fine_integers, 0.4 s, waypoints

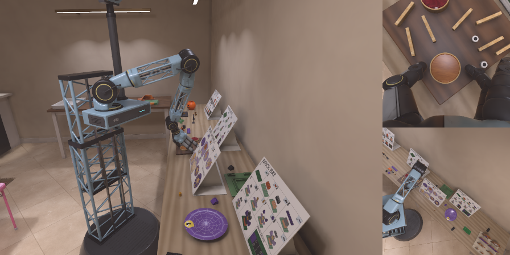R 241 509 39, 4 50 -86, 100 -7 0, 92, tips 0 -59 176, 30 122 159, 0 56 178, -30 122 159. Base. Camera 1153 -839 792, -50 80 -34, 85 53 -2
24137,50886,3890,-19994,-18597,-5419,9191,0,-5897,17612,3035,12212,15934,0,5624,17772,-3034,12212,15934,0,0,0

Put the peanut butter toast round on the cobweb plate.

24134,50912,3854,-20005,-18589,-5356,7590,0,-5037,17603,3034,12496,15654,0,4673,17864,-3034,12496,15655,43,0,9
